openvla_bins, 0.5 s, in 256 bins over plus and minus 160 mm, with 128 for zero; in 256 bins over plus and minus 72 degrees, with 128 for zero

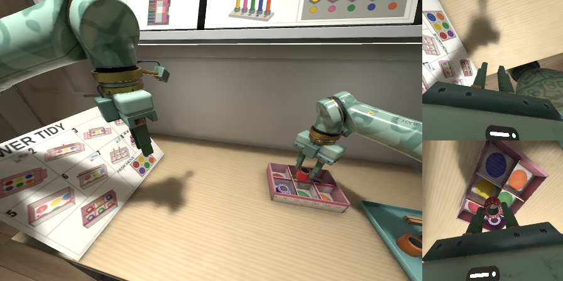R 316 98 471, 1 83 55, 51 47 -72, 38. L -147 12 308, 1 83 56, 69 40 -60, 24. Base. Camera 1236, 0 -83 -55

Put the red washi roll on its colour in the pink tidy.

90 114 154 128 128 128 66 128 128 128 128 128 128 56 128 128 128
